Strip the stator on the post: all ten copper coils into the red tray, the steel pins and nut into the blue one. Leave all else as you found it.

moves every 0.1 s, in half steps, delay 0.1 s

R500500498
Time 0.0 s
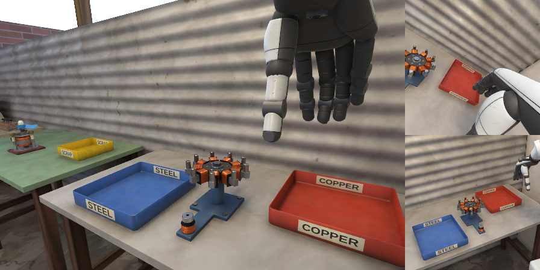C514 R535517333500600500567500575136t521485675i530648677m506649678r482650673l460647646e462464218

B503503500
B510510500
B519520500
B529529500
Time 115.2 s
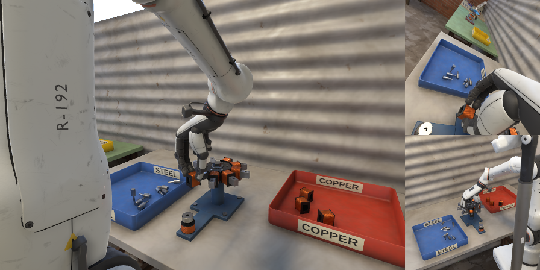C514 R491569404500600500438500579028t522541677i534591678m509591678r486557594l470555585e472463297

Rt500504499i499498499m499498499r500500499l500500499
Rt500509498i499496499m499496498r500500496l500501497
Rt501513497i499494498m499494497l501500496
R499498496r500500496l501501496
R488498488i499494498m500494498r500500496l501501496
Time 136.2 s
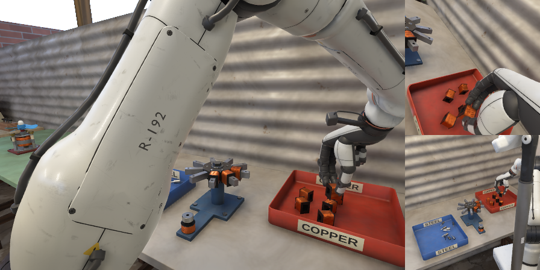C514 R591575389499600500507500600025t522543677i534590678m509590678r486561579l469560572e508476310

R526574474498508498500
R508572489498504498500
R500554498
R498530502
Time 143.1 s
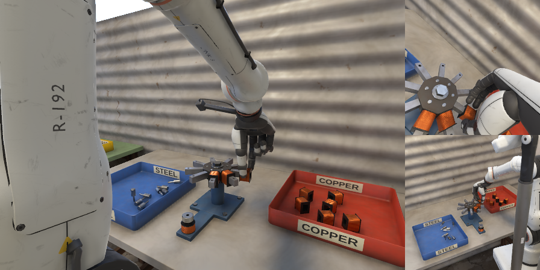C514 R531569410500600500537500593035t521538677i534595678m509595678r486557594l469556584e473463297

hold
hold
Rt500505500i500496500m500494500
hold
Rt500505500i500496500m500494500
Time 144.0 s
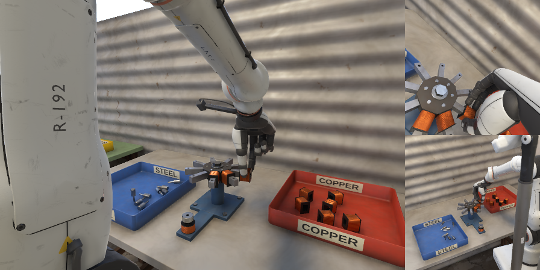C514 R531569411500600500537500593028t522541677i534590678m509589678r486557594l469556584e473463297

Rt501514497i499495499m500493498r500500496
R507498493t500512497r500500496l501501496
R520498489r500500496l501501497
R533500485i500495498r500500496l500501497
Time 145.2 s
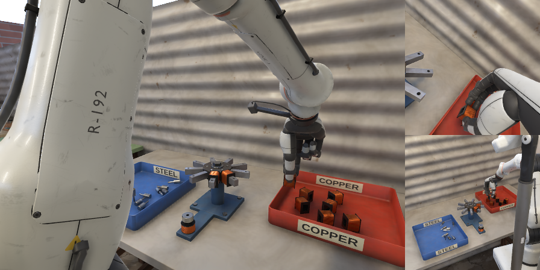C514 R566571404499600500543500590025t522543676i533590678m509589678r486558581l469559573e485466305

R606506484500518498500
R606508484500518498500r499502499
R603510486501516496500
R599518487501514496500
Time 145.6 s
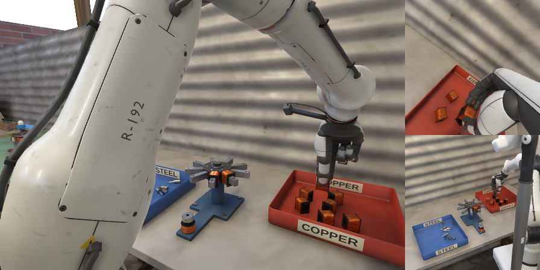C514 R589573401498600500554501584025t522543676i533590678m508589678r486561580l469559573e498471311

R591534488501514496500
R570556491501512496500
R541574494501508496500
R517574496
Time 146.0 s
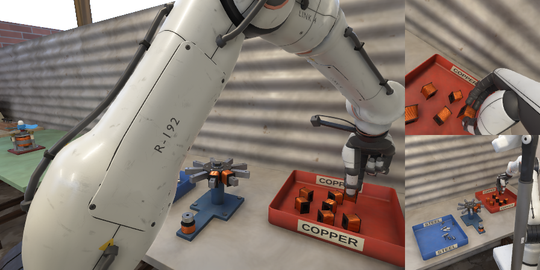C514 R607583399499600500561501579025t522543676i533590678m508589678r485561580l469559573e510479316

R502556498
R496532499
R496512499
hold
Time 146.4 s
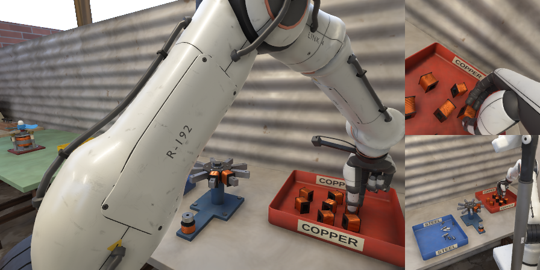C514 R609594398500600500562500579025t522543676i533590678m508588678r485561580l469559573e515483318

hold
R498500500t499509498i500497499m500495498
Rt500503500i500499500m500498500
Rt500499500i500501500m500501500
Rt500499500i500501500m500501500
Rt500499500i500502500m500502500
Rt500498500i500503500m500503500
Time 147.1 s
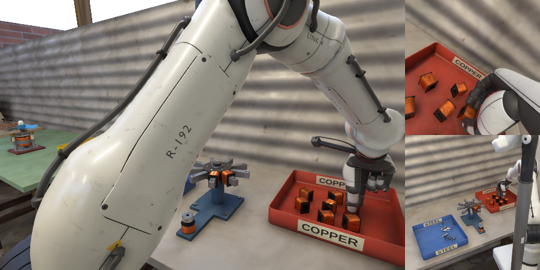C514 R609594398500600500562500579029t521540677i534591678m509590678r485561580l469559573e514483318

hold
Ri500501500m500503500r500499502l500499502
R498494500r500500505l501498505
R498478500i500501500r500498505l500499504
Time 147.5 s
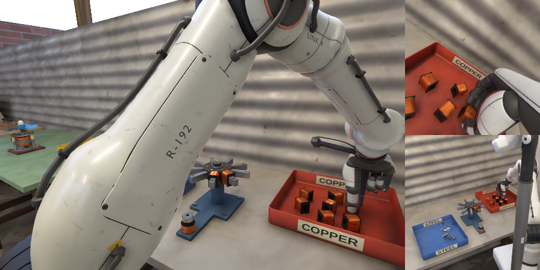C514 R608594398500600500562500579033t521539677i534593678m509594678r485560581l469558574e514483319

R496458499r500497509l502497505
R484434502500502500500r500498507l501497505
R467420505r500499506l501498504
R442422509500506500500l501500503
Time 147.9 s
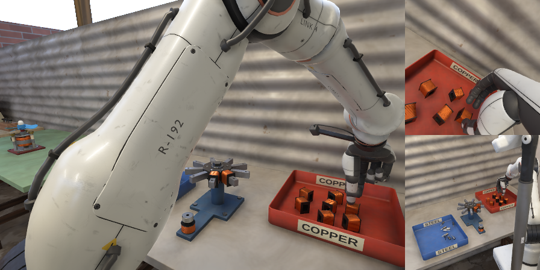C514 R606584399500600501563499578034t521539677i534594678m509594678r486557591l470555581e511480317

R421438514500508502500r500500502
R410456517498512502500l500501502
R404464518498514502500r500500501
R402468517498516500500
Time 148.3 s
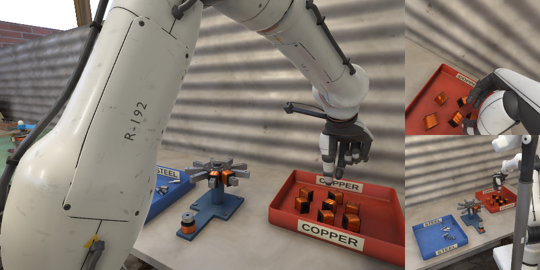C514 R590572402500600501568499573034t521539677i534594678m509594678r486557593l470555584e498472312

R402470517498516500500
R400470517500516502500
R402470517500518502500
R400468519498518502500
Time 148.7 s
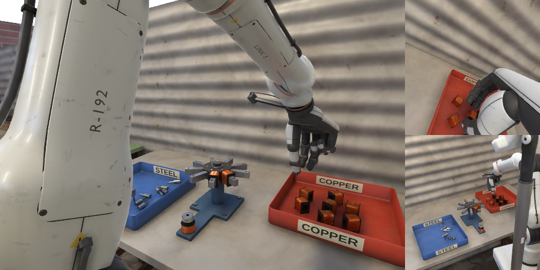C514 R566564406501600501578499562034t521539677i534594678m509594678r486557594l469555584e481465305

R400472519498518502500
R400476519498516502500
R402480519500514502500
R400486519500512502500
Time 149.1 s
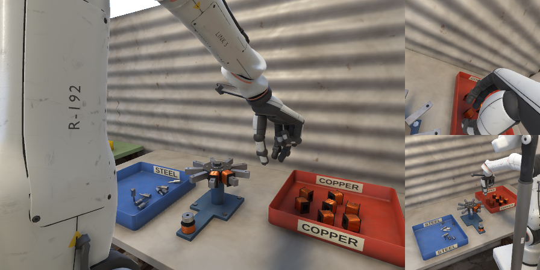C514 R547559410501600501585499553034t521539677i534594678m509594678r486557594l469555584e475464301

R398494517498510502500
R404502518498506502500
R417512516
R444522510499500504500
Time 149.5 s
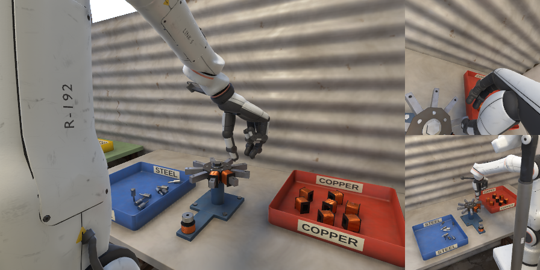C514 R527558414502600501588498547034t521539677i534594678m509594678r486557594l469555584e471463298

R471530504
R492532501
R499530496
R506516485
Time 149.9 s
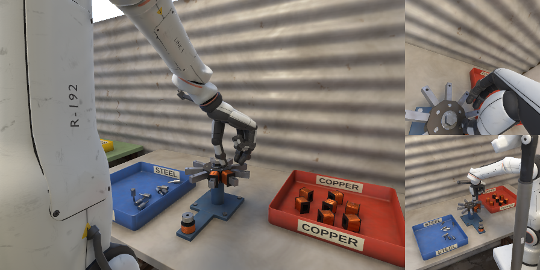C514 R521565415500600500588500547034t521539677i534594678m509594678r486557594l469555584e470464301

R514504474
R518504462
R516502462
R507494471t498499500
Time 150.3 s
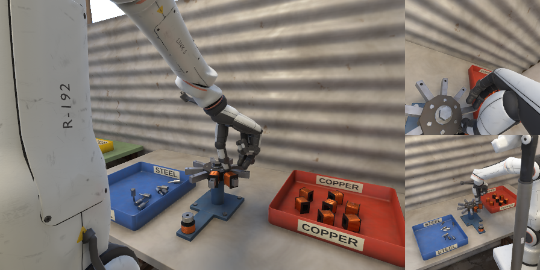C514 R523566410500600500588500547034t522539677i534594678m509594678r486557594l469555584e470463297

R493482483
R479482479
R474492472
R483502463
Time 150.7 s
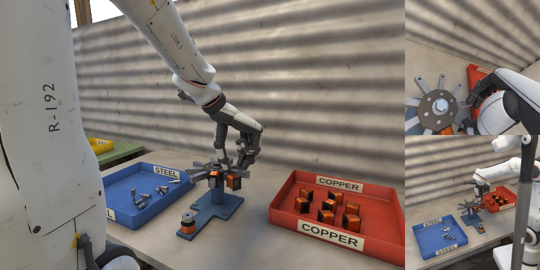C514 R521563405500600501588500548035t521538677i534594678m509594678r486557594l469555584e468463292

R498510459
R504516472
R504520488
R503520496
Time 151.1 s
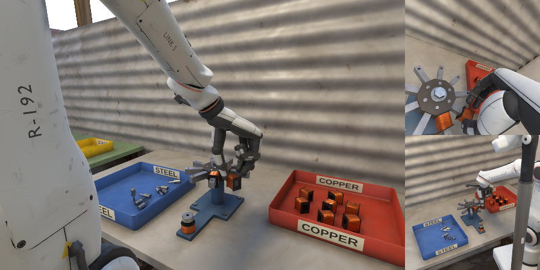C514 R520566399500600501588500548035t521538677i534594678m509594678r486557594l469555584e466463286

R500514498
hold
hold
R500500498
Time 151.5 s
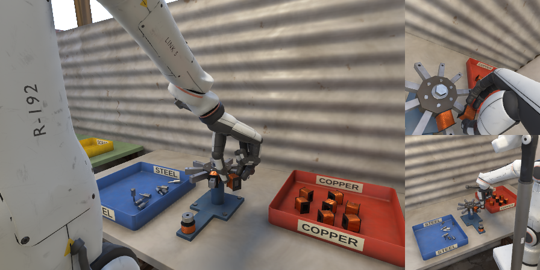C514 R520569399500600500588500548035t521538677i534594678m509594678r486557594l469555584e467463287

hold
Rt500503500i500498500m500497500
Rt500505500i500496500m500494500
Rt500505500
Rt500504500i500496500m500494499
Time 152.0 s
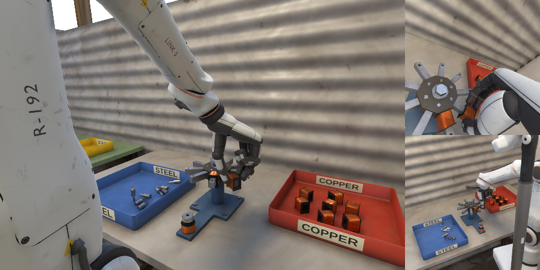C514 R520569398500600500588500548029t521541677i534592678m509591678r486557594l469555584e467463287

Rt500499500i500496500m500499499
Rt500503499i500499500m500497499
Rt501509498i499499499m500495498r500500497l501500498
Rt501513497i499497499m500493498r500500496l501501496
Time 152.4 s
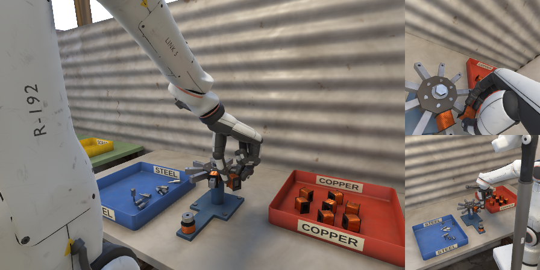C514 R520569399500600500588500548027t521541677i534590678m509590678r486557594l469555584e467463287

R501498496t501513496i499495498m500493497r500500496
R508498485m500492497r500500496l501501496
R514498472t501512497i500494498r500500496l501501497
R520498465r500501496l501501497
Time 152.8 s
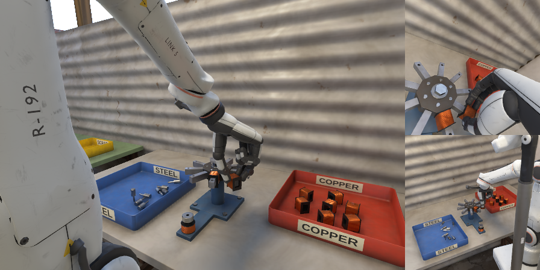C514 R521569398500600500588500548025t522543676i533590677m509589678r486557589l470556580e467463286

R526498465i499495499r500501496l500501497
R542498488500504500500
R565498514500506500500i499496499r500501496l500501497
R583502537498512500500
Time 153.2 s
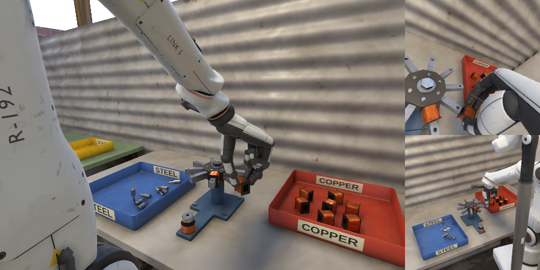C514 R527569392500600501588500547025t522543676i533590678m509589678r486558584l469558576e465463283

R594502549498520498500t500513497r500501497l500501497
R597504553500526498500
R599506556502532498500r499502498
R599508554501534496500
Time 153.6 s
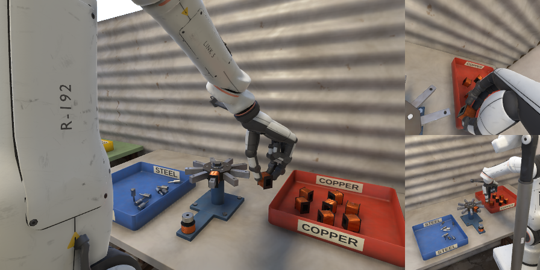C514 R546569402499600500594501535025t522543677i533590678m509589678r486559580l469559572e474464301

R599508556501536496500
R599508556501538496500
R597508553503538496500
R597508553503538496500
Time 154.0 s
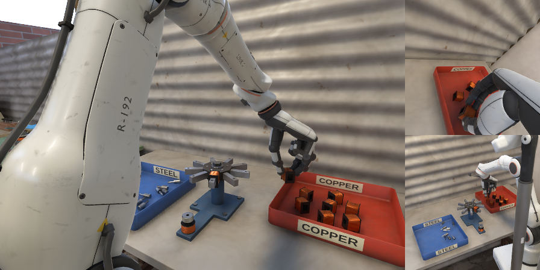C514 R567572414499600500600501509025t522543677i533590678m509589678r486560579l469559572e487471321

R595510553501536496500
R587522550501530496500
R578538544500526498500
R562558532502524498500
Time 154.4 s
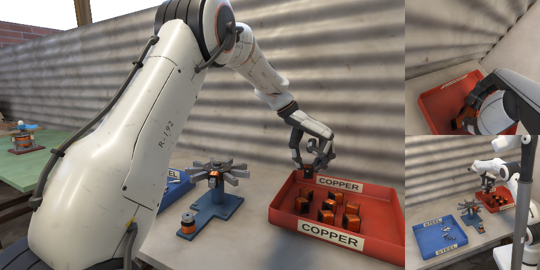C514 R587575426499600500599501483025t522543677i533590678m509589678r486560579l469559572e500487340

R537578520502520498500
R515574508501512496500
R504556503
R498530500
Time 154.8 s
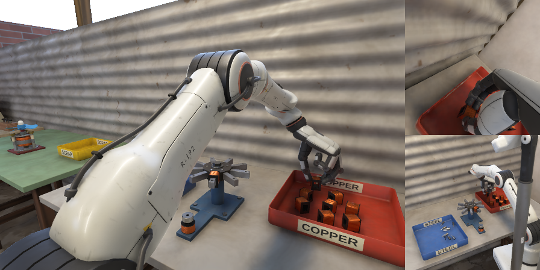C514 R597592431499600499595500469025t522543677i533590678m509589678r486560579l469559572e509505352

hold
hold
hold
Rt500511497i500496499m499494498r500501500
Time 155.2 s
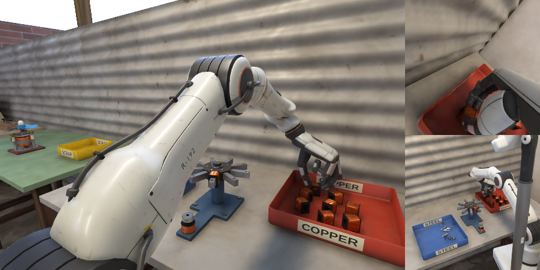C514 R596594431500600500595500469025t522543677i533590678m509589678r486560579l469559572e509505352

Rt500505499i500498500m500497499
Rt500499500i500501500m501500500r500499500
Rm500501500r500499500
Rt500499500i500502500m500502500
Rt500498500i500502500m500502500
Rt500497500i500503500m500503500
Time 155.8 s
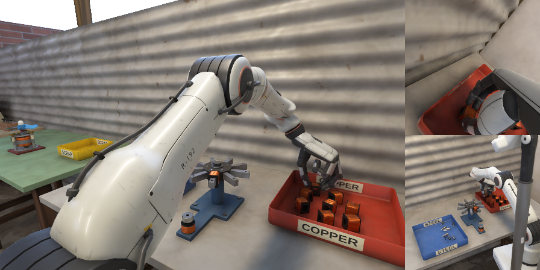C514 R596594431500600500595500469030t521541677i534592678m510592679r486560580l469559572e508505352

Ri500501500m500503500r500500501l500499501
Rr500498506l501498505
Rm500501499r500499505
Ri500501500r500498509l501498508
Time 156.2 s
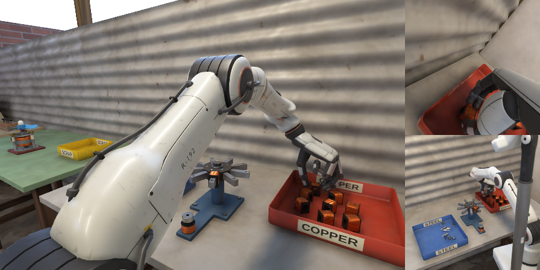C514 R596594431500600500595500469034t521538677i534594678m510594679r486558584l469557575e508505352

R500484498r500499507l500499505
R498462498r500499506l500500504
R487434494l501500502
R469416489r500500502l501500502
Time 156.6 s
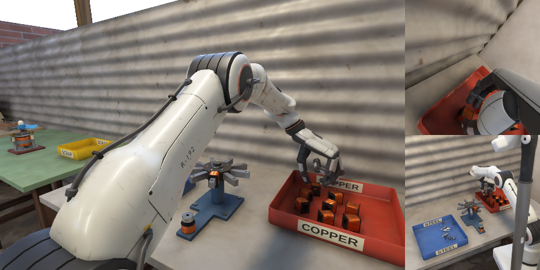C514 R596589431500600500595500469035t521538677i534595678m510595678r486557592l469556582e508504351

R444416483500498500500l501500502
R425430476l500499502
R409444472500496502500
R401454471500496502500
